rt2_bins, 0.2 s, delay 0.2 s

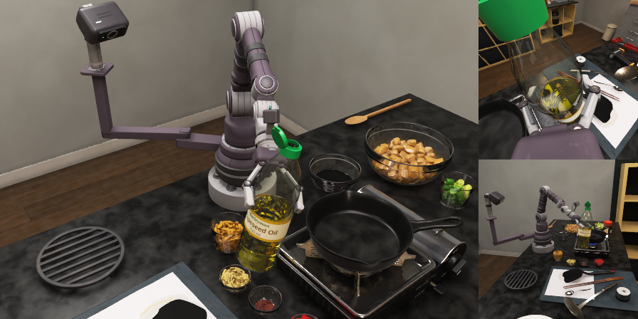R 364 114 254, 89 21 -41, 32 -92 22, 71. Camera 1006 168 765, -82 -14 -55, -18 98 0

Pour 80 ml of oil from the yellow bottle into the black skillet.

0 127 137 121 108 117 146 71
